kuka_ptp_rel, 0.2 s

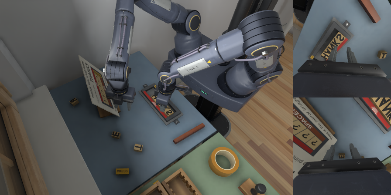R joints 5 50 26 85 -45 63 5, 533 -117 102, 0 0 -100, -58 81 0, 48. L joints -24 46 11 107 -36 44 -1, 387 -7 82, 0 0 -100, 89 45 0, 31. Torso joints 502. Base. Camera 791 314 849, -40 -43 -81, -74 67 1

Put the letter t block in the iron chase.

R: PTP_REL {A1 -3.12, A2 2.77, A3 -0.39, A4 -2.61, A5 -0.12, A6 0.51, A7 2.05}
L: PTP_REL {A1 3.92, A2 -2.38, A3 -2.57, A4 0.97, A5 1.03, A6 -1.14, A7 7.30}
SET_torso({t1 1.3})
